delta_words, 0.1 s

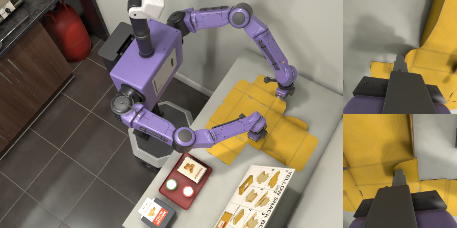R 316 1501 516, 24 97 -2, -58 13 -80, 0. L 456 1471 707, 17 98 -12, -59 0 -81, 0. Base. Camera 1531, -7 91 40, 100 8 0

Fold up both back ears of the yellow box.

R right 2 down 12 away 3 tipaway 0 L left 10 up 10 near 14 tipnear 1 tipleft 1 open 1 B500500500
